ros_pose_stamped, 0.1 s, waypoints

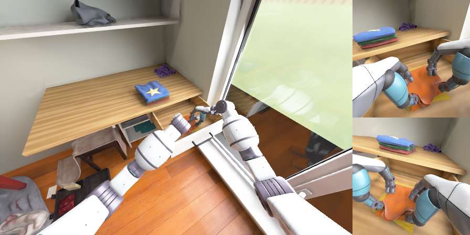R 813 -136 705, -14 36 -92, 88 47 5, 41, tips 21 27 153, 30 89 155, 6 88 155. L 767 -50 707, 20 -31 -93, -88 -47 -4, 41, tips 21 -27 153, 30 -88 155, 6 -89 154. Base. Head 0 46. Camera 228 0 1352, 69 0 -72, 0 -100 0
right_pose: {position: {x: 0.8129, y: -0.1360, z: 0.7046}, orientation: {x: -0.501, y: -0.843, z: -0.121, w: 0.155}}
right_gripper: {position: 0.0410}
right_thumb: {thumb_x: 0.0215, thumb_y: 0.0271, thumb_z: 0.1533}
right_index: {index_x: 0.0297, index_y: 0.0886, index_z: 0.1549}
right_middle: {middle_x: 0.0061, middle_y: 0.0883, middle_z: 0.1547}
left_pose: {position: {x: 0.7665, y: -0.0504, z: 0.7065}, orientation: {x: 0.840, y: -0.510, z: 0.169, w: 0.080}}
left_gripper: {position: 0.0405}
left_thumb: {thumb_x: 0.0214, thumb_y: -0.0275, thumb_z: 0.1532}
left_index: {index_x: 0.0299, index_y: -0.0882, index_z: 0.1546}
left_middle: {middle_x: 0.0056, middle_y: -0.0885, middle_z: 0.1544}
base: {forward: 0.0000, left: 0.0000, turn_left: 0.000}
head: {pan: 0.000, tilt: 0.804}

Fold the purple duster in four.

right_pose: {position: {x: 0.8110, y: -0.1381, z: 0.7044}, orientation: {x: -0.503, y: -0.843, z: -0.112, w: 0.157}}
right_gripper: {position: 0.0414}
right_thumb: {thumb_x: 0.0214, thumb_y: 0.0269, thumb_z: 0.1536}
right_middle: {middle_x: 0.0061, middle_y: 0.0884, middle_z: 0.1546}
left_pose: {position: {x: 0.7634, y: -0.0525, z: 0.7064}, orientation: {x: 0.839, y: -0.511, z: 0.168, w: 0.077}}
left_gripper: {position: 0.0408}
left_thumb: {thumb_x: 0.0213, thumb_y: -0.0276, thumb_z: 0.1532}
left_index: {index_x: 0.0293, index_y: -0.0874, index_z: 0.1554}
left_middle: {middle_x: 0.0059, middle_y: -0.0879, middle_z: 0.1548}
base: {forward: -0.0001, left: 0.0003, turn_left: 0.000}
head: {pan: 0.014, tilt: 0.803}
